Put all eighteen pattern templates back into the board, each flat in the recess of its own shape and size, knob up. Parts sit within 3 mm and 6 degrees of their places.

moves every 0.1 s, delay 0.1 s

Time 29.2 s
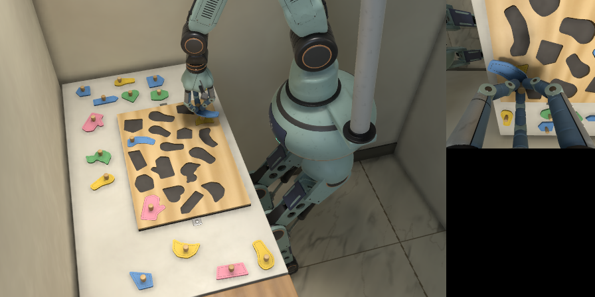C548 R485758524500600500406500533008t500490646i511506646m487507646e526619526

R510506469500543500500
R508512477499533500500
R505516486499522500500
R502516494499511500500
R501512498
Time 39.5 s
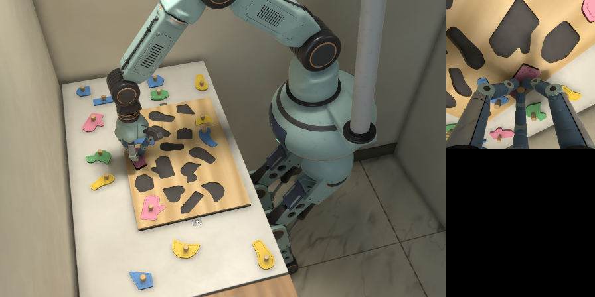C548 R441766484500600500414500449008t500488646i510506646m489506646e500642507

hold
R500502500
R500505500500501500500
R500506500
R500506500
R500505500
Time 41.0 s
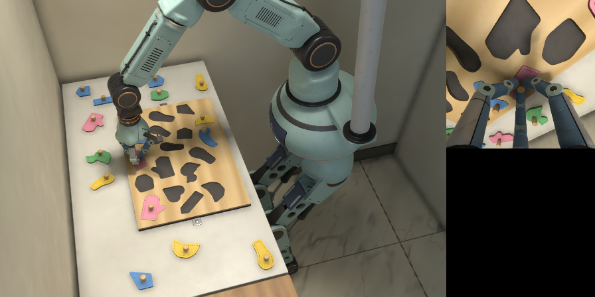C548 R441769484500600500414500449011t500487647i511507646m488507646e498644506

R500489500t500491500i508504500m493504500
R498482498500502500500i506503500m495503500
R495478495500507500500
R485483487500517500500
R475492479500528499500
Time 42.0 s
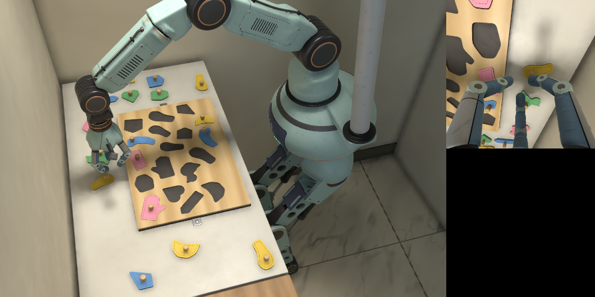C548 R424761470501600500401501512030t500477646i520511646m480512646e493654500

R495509496
hold
R500502500500500500500
hold
hold
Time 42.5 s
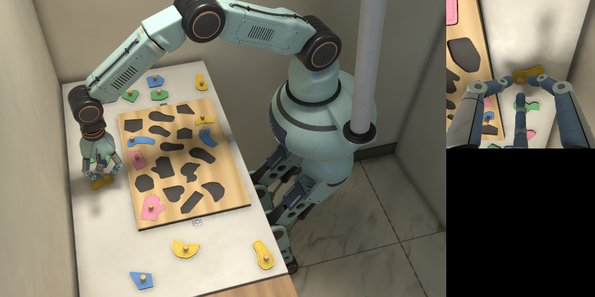C548 R421765467500600500403500526030t500477646i520511646m480512646e490660498

R500505500t500504500i497498500m504498500
R500511501
R500513501t500504500i497498500
R500512500t500504500i496498500m504498500
R500507500t500504500m504498500
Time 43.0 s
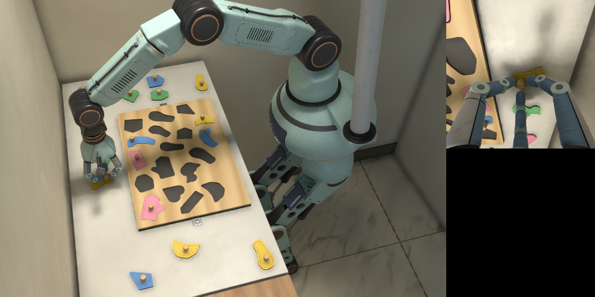C548 R421769467500600500403500526023t500481646i518510646m483510646e489662498

Rt500504500i496498500m504498500
R500500500t500504500i496498500m504498500
Rt500504500m504498500
R500499500t500504500i496498500m504497500
R500496500t500499500i496498500m499500500
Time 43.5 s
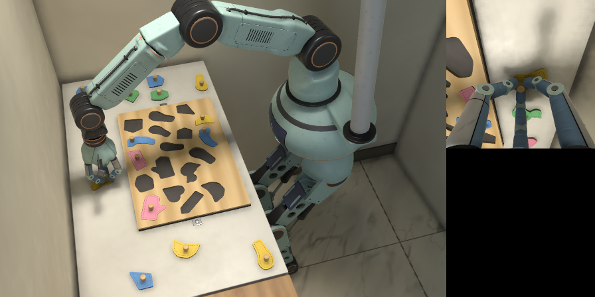C548 R421771467500600500403500526012t500487647i513507646m488507647e489663498

R500489500t500503498i497498498m504497497
R501481500500499500500t500507496i492496495m510494494
R505476503500492500500t500509496i492495495m511494494
R509475507500484500500t500508497
R517481513499471500500t500507497
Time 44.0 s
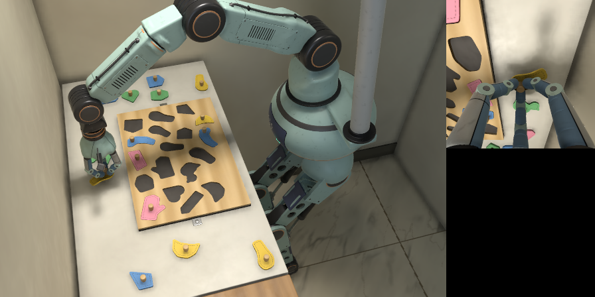C548 R422764467500600500402500521009t500488646i511506646m489507646e491658499

R524489518499459500500m509494495
R527495521500453500500t500508496i491495494m510493494
R528498521501450499500t500509495i489494493m512493493
R528500520501451499500t500510495i488493493m513492492
R529500521500451499500
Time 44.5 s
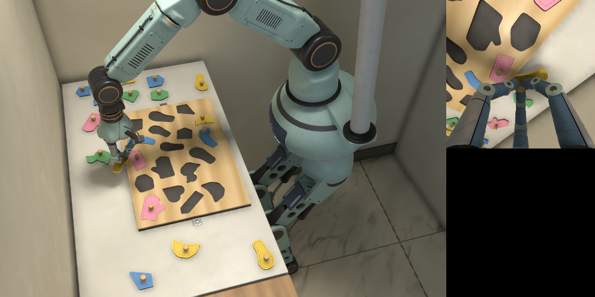C548 R434758476500600500413500451009t500488646i511506645m489507646e499644504

R529500521500450499500
R529500521500450500500
R529500521500450500500
R528500521500451499500
R527502520500452499500
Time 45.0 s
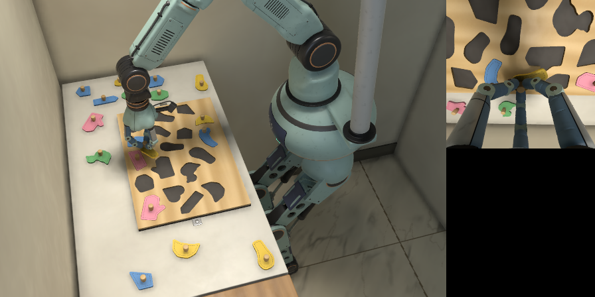C548 R448758487499600500478500403008t500488646i511506646m489507646e507634510

R525506518500455500500
R520512514500466500500
R512516509500478499500
R506517505501489499500
R501513501t500506497i492496496m509494495
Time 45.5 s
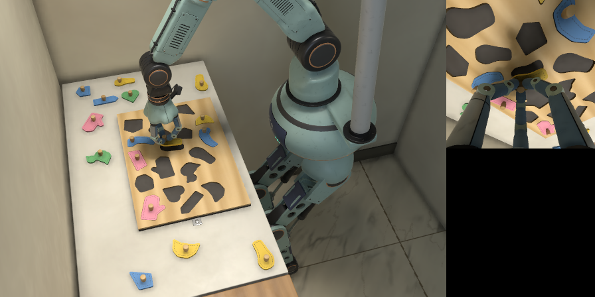C548 R461763496500600500554500416008t500488646i511506646m489507646e510630513

hold
R500502500
Rt500507497
hold
hold
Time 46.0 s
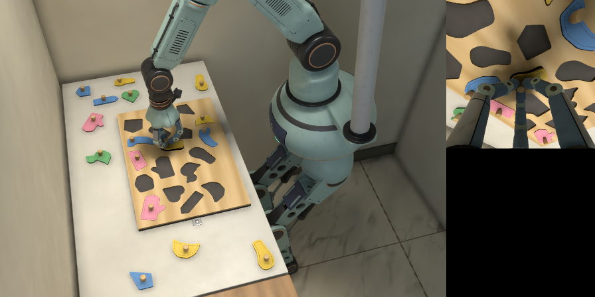C548 R461766497500600501556500417009t500488646i511506646m489507646e508632512

R500502500
R499504500
R499506500
R500506500
R500505500
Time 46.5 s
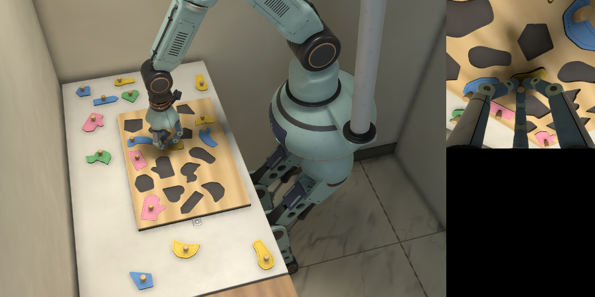C548 R461768497500600501556500417009t500488646i511506646m489507646e507633512

R500504500
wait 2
R500501500t500506497i493496496m507495496
R500500500t500502499i498499499m503498499
Rt500499500i501501500m499501500
R500499500t500497500i503502500m497502500
R500495500t500495500i504502500m496502500
R500489500t500490500i508505500m492504500
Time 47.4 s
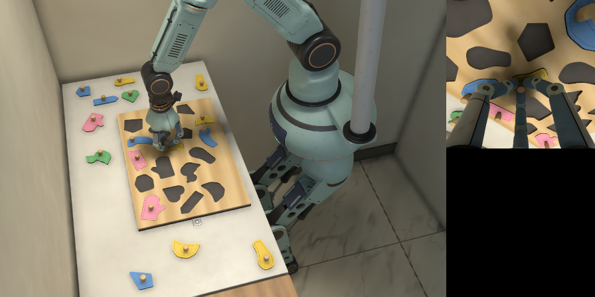C548 R461769497500600501556500417013t500486646i513507646m487508646e507634512

R501482497500501500500t500492500i506504500m494503500
R503478491500504500500
R506483474500510500500
R509491457500517500500
R512497446500523500500
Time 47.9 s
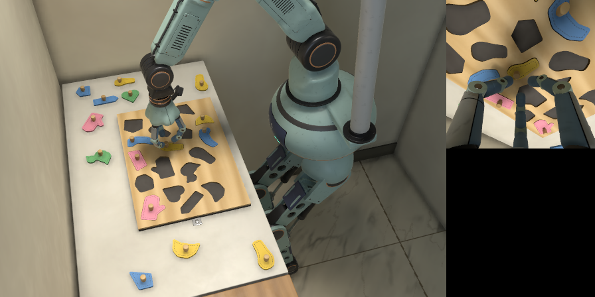C548 R462761494500600500552500415029t500477646i519511646m481511646e512629511

R513500440500526500500
R513501439500526500500
R513500437499527500500
R514500437499527500500
R514500436499528500500
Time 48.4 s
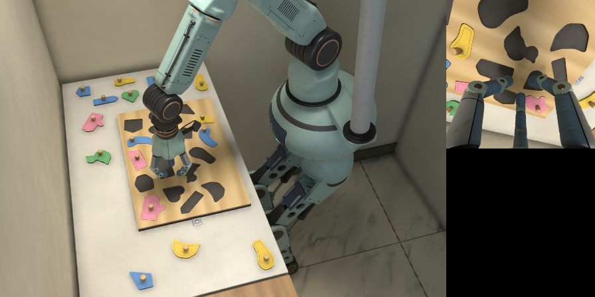C548 R468760463500600501511501401030t500477646i520512646m481512646e515633497

R514500437499527500500
R514501438500527500500
R514503438500527500500
R513505440499526500500
R511509449499522500500
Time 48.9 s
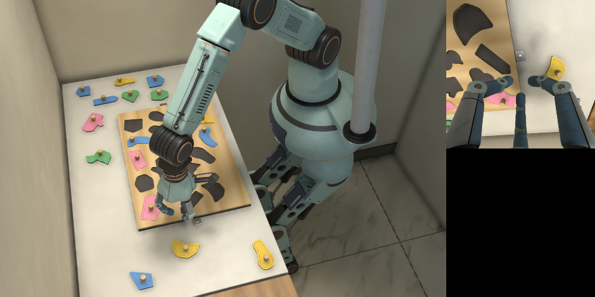C548 R477760426500600501457501410030t500477646i520512646m481512646e517642480

R508512462499517500500
R504511480499509500500
R501509492
R500505499
R500502500
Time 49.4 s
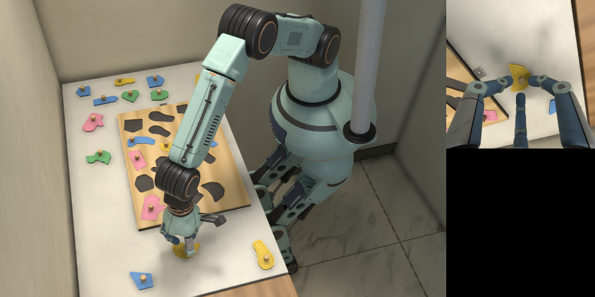C548 R481765409500600500436501423030t500477646i520512646m481512646e518652469

hold
hold
R500506500500501500500t500504500i497498500m504498500
R500511499
R500512499t500504500m504498500
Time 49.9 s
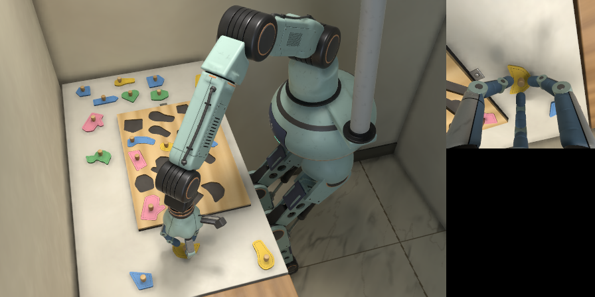C548 R481767408500600500435500424026t500479646i519511646m482511646e517653469

R500510499t500504500i497498500m504497500
R500506500t500504500m504497500
R499502500t500504500i497498500m504497500
Rt500504500i497498500m504498500
Rt500504500i497498500m504498500
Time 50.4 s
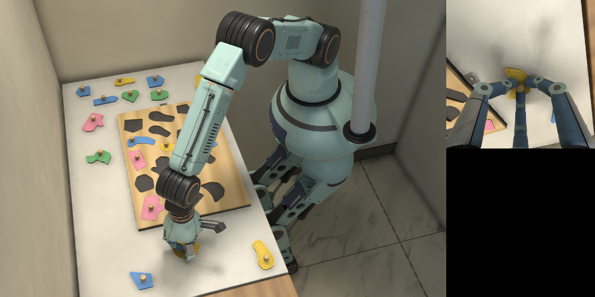C548 R481771408500600500435500424015t500485646i515508646m488507647e516655468

R500499500t500504500i497498501m504497500
R500496500t500501500i499500500m501499499
R500488500t500504498i494497497m506496496
R501480501500498500500t500508495i489494493m511493492
R503476505500492500500t500510494i487492492m514492492
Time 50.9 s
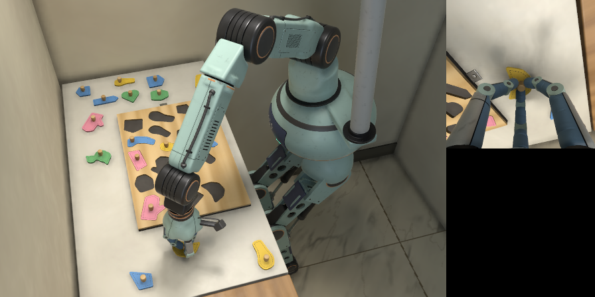C548 R480767408500600500436500424010t500487647i513507646m490506646e517654468

R504476511500484500500i488493493
R507482521500471500500m512493493
R510490529500461500500
R512496534500455500500
R512499534500453500500
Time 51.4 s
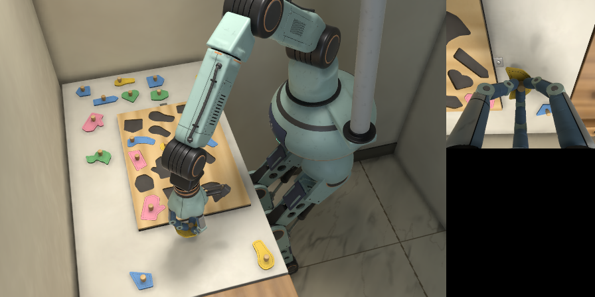C548 R484758418500600499480499402008t500488646i512507646m491505646e520643476

R512500534501453499500
R513500534501452499500
R512500533500453500500
R512500534500452500500
R513499535500451500500
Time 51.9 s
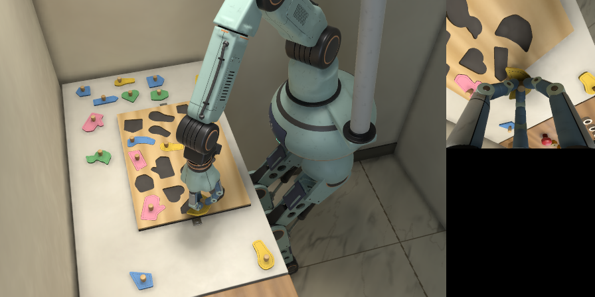C548 R490758435500600499556500417008t500488646i512507646m491505646e524633486

R512500534500452500500
R512503534501453500500
R511506531501456500500
R508511522500467499500
R506516515501479499500
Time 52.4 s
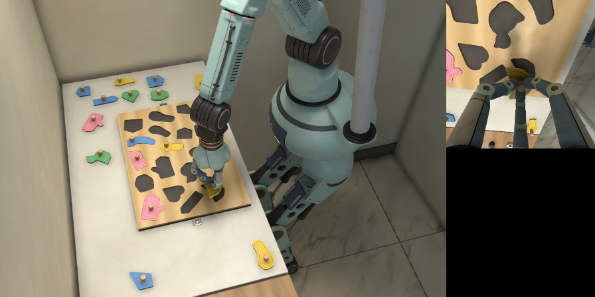C548 R497759453500600500599500489008t500488646i512507646m491505646e527626495

R503516507501489500500
R501512502
R500507500
hold
hold
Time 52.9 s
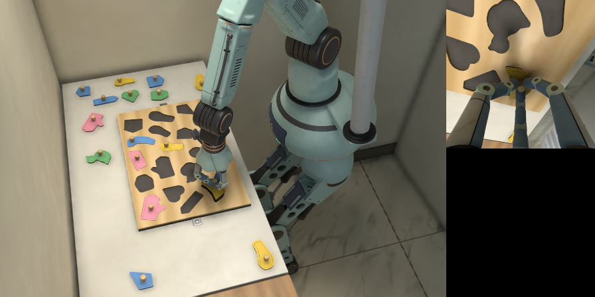C548 R498766457500600500600500510008t500488646i512507646m491505646e524628493

hold
R500502499500501500500
R500504497500503500500
R500506497
R500506499
R500505500
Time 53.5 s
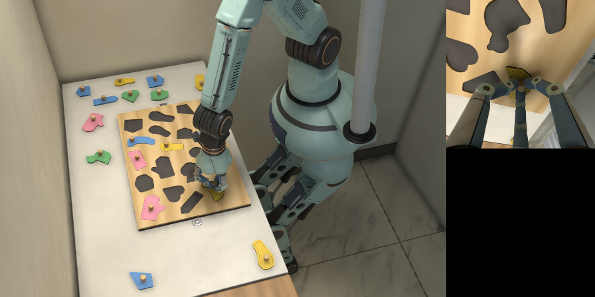C548 R498768456500600500600500507008t500488646i512507646m491505646e523630492

R500503500
R500502500
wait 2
R500500500t500504498i494496497m506497497
Rt500501500i499500500m501500500
R500500500t500498500i502501500m498501500
R500499500t500496500i503502500m497502500
R500494500t500491500i508504500m491505500
